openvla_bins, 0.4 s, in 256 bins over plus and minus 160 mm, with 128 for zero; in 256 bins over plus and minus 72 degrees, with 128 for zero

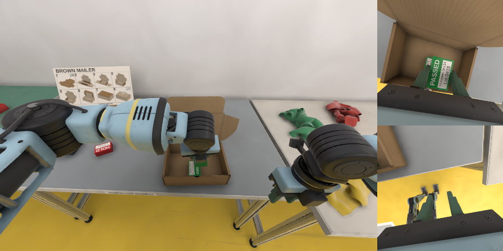R 254 198 361, 0 75 67, 100 0 0, 35. L 40 109 483, 7 47 88, 99 -9 -3, 48. Base. Head 0 42. Camera 519, 0 -74 -67

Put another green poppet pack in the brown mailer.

128 128 128 128 128 128 80 160 162 157 128 130 129 82 128 128 128 128 128
